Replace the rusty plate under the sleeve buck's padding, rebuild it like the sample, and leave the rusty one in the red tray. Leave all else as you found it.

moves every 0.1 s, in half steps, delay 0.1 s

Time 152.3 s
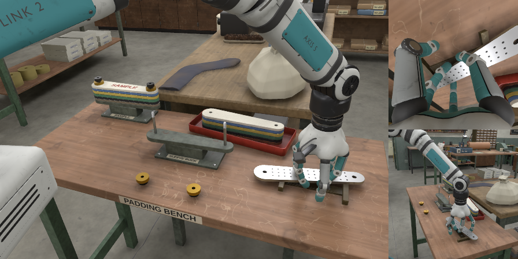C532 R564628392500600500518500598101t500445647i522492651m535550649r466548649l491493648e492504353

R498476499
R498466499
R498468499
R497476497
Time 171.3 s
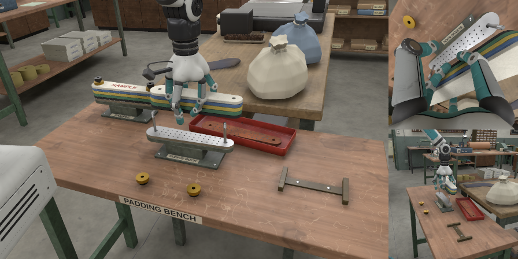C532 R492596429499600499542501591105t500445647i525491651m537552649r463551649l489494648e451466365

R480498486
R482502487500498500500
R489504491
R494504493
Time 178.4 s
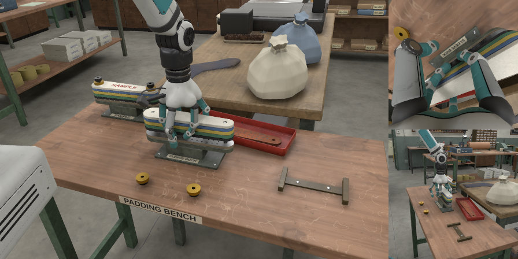C532 R486611426499600499540501592105t500445647i525491651m537552649r463551649l489494648e452471370

R500514500
R500508500
R501504498
R499500497
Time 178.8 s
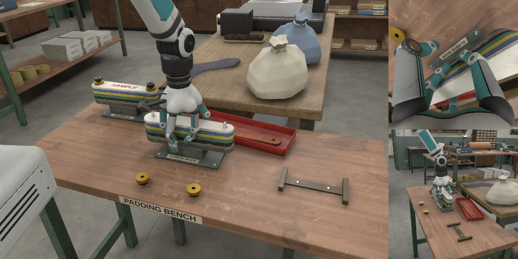C532 R486615426499600499540501592105t500445647i525491651m537552649r463551649l489494648e453473371

hold
hold
Ri503499500m504505499r496505499l497499500
Rm505507499r495507499
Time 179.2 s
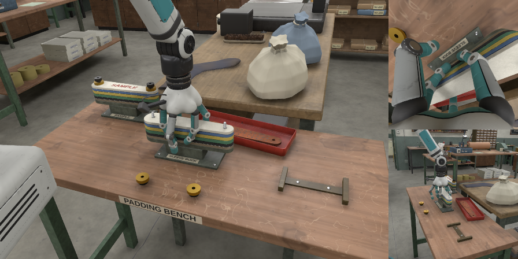C532 R486615426499600499540501592105t500445647i525491651m537552649r463551649l489494648e453473371

Ri503499500
Ri503499500m504505499r496506499l496500500
Ri503499499m503504499r497505499
Ri503500499m504504499r496505499l496501500
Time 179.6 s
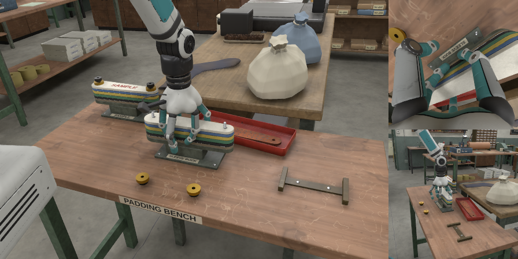C532 R486615426499600499540501592116t500445647i528490651m541559648r459557648l486493648e453473371

Ri504500499r496505499
Rl499501499
Ri503499499
hold
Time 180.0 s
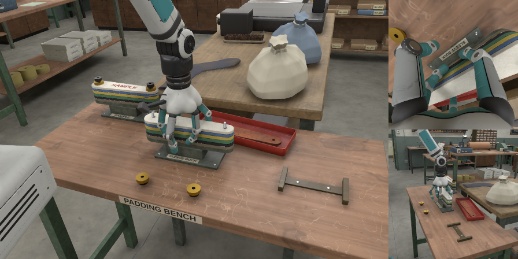C532 R486615426499600499540501592124t500445647i531490650m545562647r454563647l483494648e453473371

Ri501500499
Ri499500499
Ri498501499
R501492498i498501499
R501484498
R499468497i499500499
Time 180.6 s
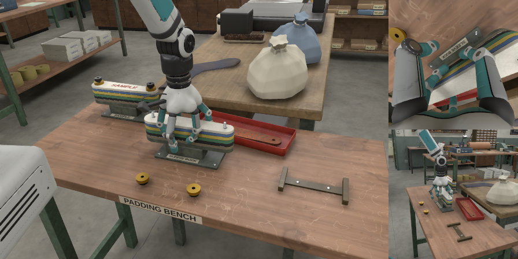C532 R486614426499600499540501592125t500445647i531490648m545562647r454564647l483494647e453473371

R499456497
R500450500
R499454497
R501466498
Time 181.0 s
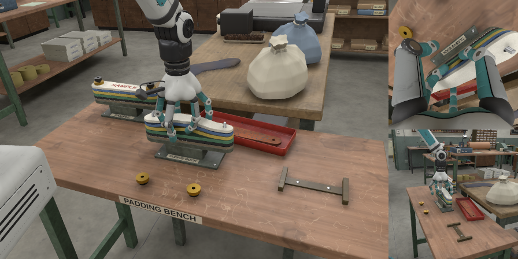C532 R486605426499600499540501592125t500445647i530490647m545562647r454564647l483494647e451468368

R501478498
R500488500
hold
hold
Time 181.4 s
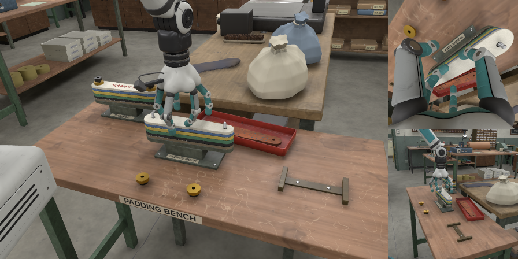C532 R486601426499600499540501592125t500445647i530490647m545562647r454564647l483494647e450466365

hold
R500490496500484500500t500504500i502500500m499498500r501498500l485495500
R500480489501466498500t500507500m497495500r503495500
R503480473503440499500t500510500m495493500r505493500l487496500
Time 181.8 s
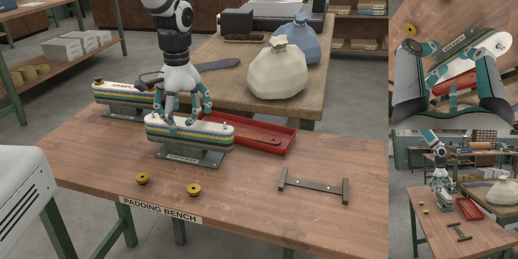C532 R486600425499600499532501595122t500447647i531490647m545562647r454563647l477492647e449465365

R506488457503416499500t500511500m494492500r506492500
R510494450500406500500t500511500m494491500r506491500
R508496449498404499500t500511500m494491500r506491500
R509498447500404500500t500506500m494491500r506491500
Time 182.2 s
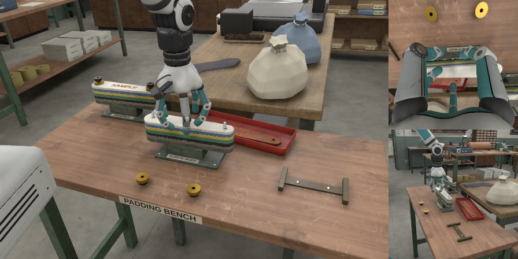C532 R487598418500600500480500598101t500458647i532490647m539553647r460555647l468489647e449461360

R507500446500404500500t500504500m493491500r507491500
R508502444500404500500m493491500r507491500
R509508447498402499500m493491500r507491500
R510516450498404499500m493491500r507491500
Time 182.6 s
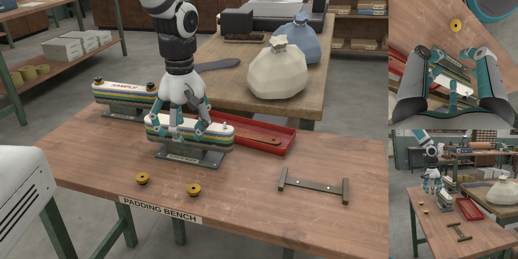C532 R490599405500600501415500553077t500465647i532490647m530542647r469543647l468489647e449458354

R506530452500404500500m493490500r507490500
R505542454500404500500m493490500r507490500
R506552459501410498500m496495500r504495500
R507560466501422498500m497496500r504495500
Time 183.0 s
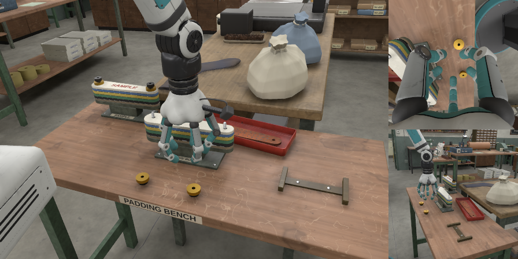C532 R491606395500600500401500485059t500466647i532490647m522531647r477532647l468489647e453458353

R503552475500442500500r503496500
R501534483500462500500
R500516491500480500500
R500504496
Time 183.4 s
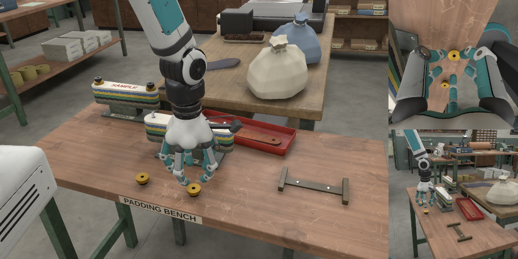C532 R492616391500600500414500449053t500466647i532490647m521528647r480528647l468489647e458463356

hold
hold
R499506497t500502500i498501500m499498500r501498500l501501500
R499516497t500503499i495501499m497496499r503496499l504501499
R499528497t500510496i487504495m492489495r508489495l512504495
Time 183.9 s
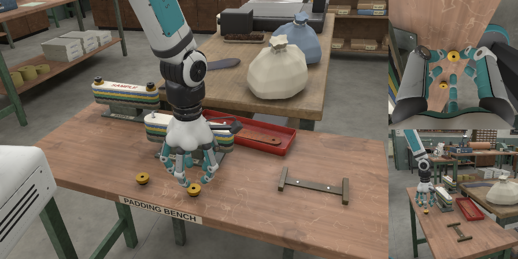C532 R492617391500600500415500448052t500466647i532490647m520528647r480527647l468489647e459464356

R499536497t500503499i496501499m498497499r502497499l503501499
R499536497t500499501i503499501m501501501r498502501l498500501
R499528497501500498500i506498502
R499520497m502503501
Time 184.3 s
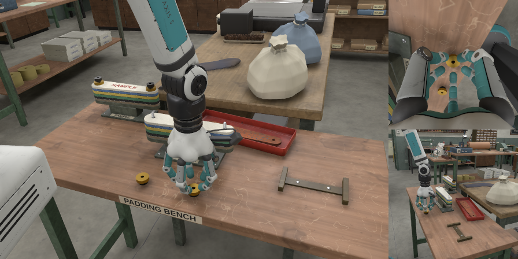C532 R492624391500600500415500448040t500471646i526492646m516522645r484522645l474491645e463469360

R498512499
R498506499
hold
hold
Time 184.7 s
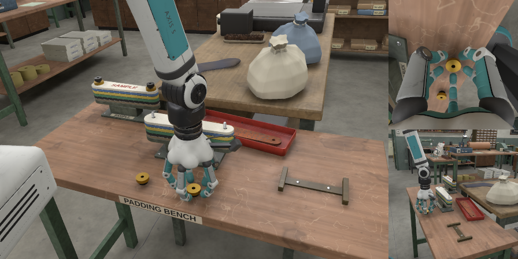C532 R492628391500600500415500448046t500469647i530490647m518525647r482525647l470491646e464471361

Rt500502500i498500500m499499500r502498500l501500500
Rt500506500i495502500m497496500r504496500l505501500
R501498498500498500500t500509500i492503500m495493500r505493500l508502500
Rt500505500i491503500m494492500r503495500l510503500
Rt500505500i495502500m497496500r503495500l505502500
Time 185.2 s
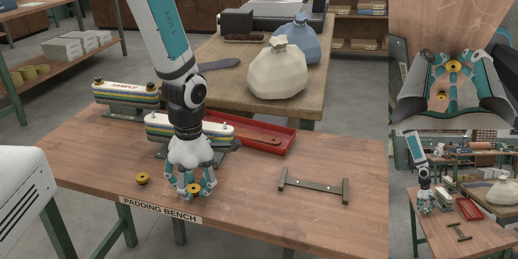C532 R492628391500600500415500447035t500475647i524492647m515521647r485521647l475492647e464471361

Rt500504500i496501500m497496500r503496500l505502500
Rt500504498i496501497m497496497r503496497l504501497
R498498499500498500500t500506496i490503494m494492494r506492494l510503494
R498490499t500510494i485505491m490487491r509487491l515505491
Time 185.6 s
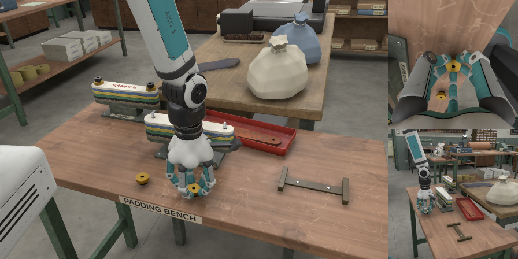C532 R492628391500600500415500447029t500478647i521493647m514518647r487518647l478493647e464471361

R499476497500500500500m491488492r509488492
R499456497500502500500i487504493m491489493l513506493
R502436501r509489493
R507418510500502500500
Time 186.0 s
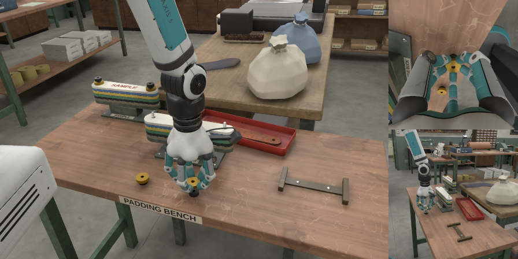C532 R492621391500600500415500447027t500479646i520494645m513517646r487517646l479493646e462468359

R511408518
R517404525
R522408530
R528424539
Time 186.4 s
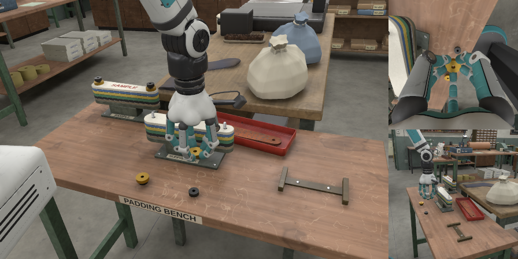C532 R495601395500600500415500448027t500479646i520494645m513517646r487517646l479493646e454458351

R535442549
R545468565
R552488574
R552500574
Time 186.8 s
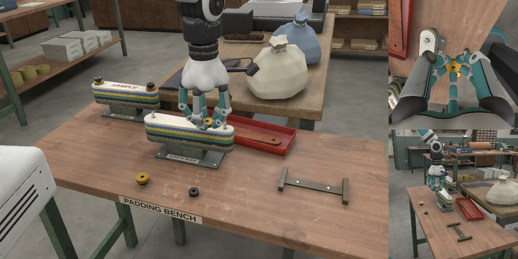C532 R504591407500600500415500448027t500479646i520494645m513517646r487517646l479493646e453458351

R545504565
R532512545
R519522526
R508526510
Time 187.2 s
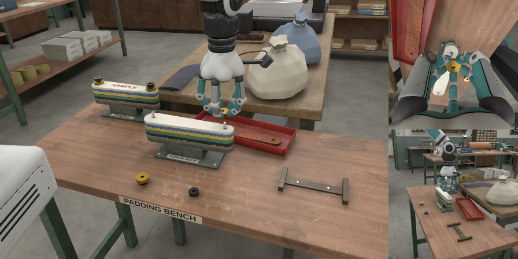C532 R512593420500600499415500448027t500479646i520494645m513517646r487517646l479493646e459467360

R501522503
hold
R499500497
R499498497
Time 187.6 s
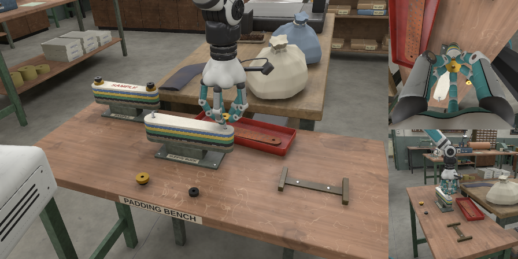C532 R513598421500600500415500448027t500479646i520494645m513517646r487517646l479493646e461470362

Ri487503494m490490493r508488493l513506493
hold
R499500497
R501504498
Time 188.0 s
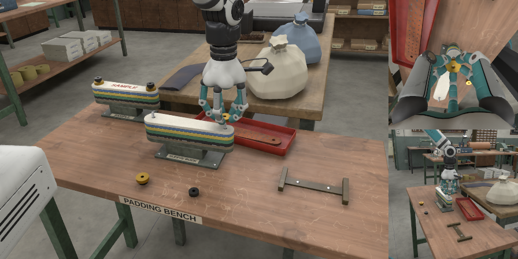C532 R513598421500600500415500448027t500479646i520494646m513517646r487517646l479493646e461470362

R501508498
R501510498
R499512497
R498512499
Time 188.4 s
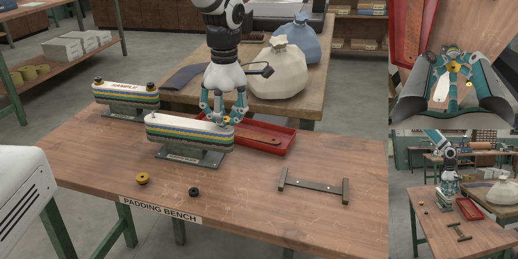C532 R513600421500600500415500448027t500479646i520494646m513517646r487517646l479493646e462471363

R498512499
R498510499
R499508497
R499506497l513507493
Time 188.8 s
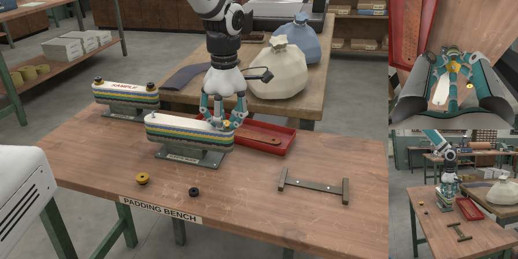C532 R513603421500600500415500448027t500479646i520494646m513517646r487517646l479493646e463472364

hold
hold
Rt500507497i490502495m492492495r506491495l510505495
Rt500502499i497501499m497497499r502497499l503502499
Rt500499500i501500500m500501500r500501500l499500500
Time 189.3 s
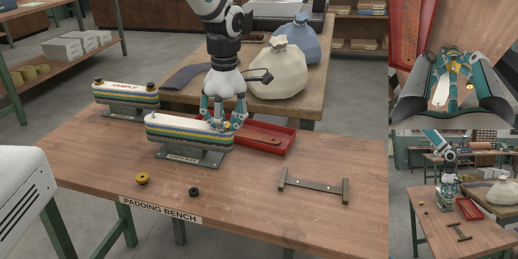C532 R513604421500600500415500448027t500479646i520494646m513518646r487517646l479493646e463473364

R498500499500502500500
R498500499t500499500m500501500r499501500l499500500
R498498499i501500500
R499490497t500497500i503499500m502502500r498502500l497499500
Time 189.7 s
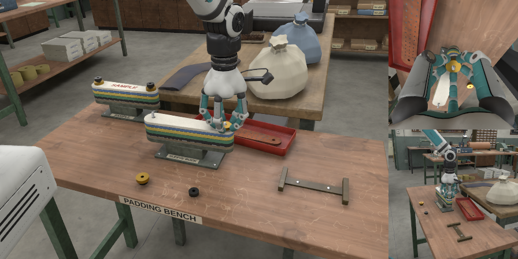C532 R513603421500600500414500448030t500478646i522493646m514519646r487519646l478492646e463473364

R499478497t500493500i508497500m504506499r495506500l492498500
R499460497t500490500i509496500m506508499r494508500l490497500
R497450497m504507500l493498500
R492454490500498500500
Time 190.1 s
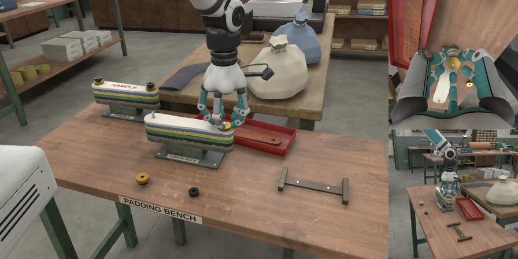C532 R513599421500600500414500448042t500471646i528491646m517523646r483523646l472491646e462471362

R486466478
R474484462t500499501
R461500445l499500501
R451508429
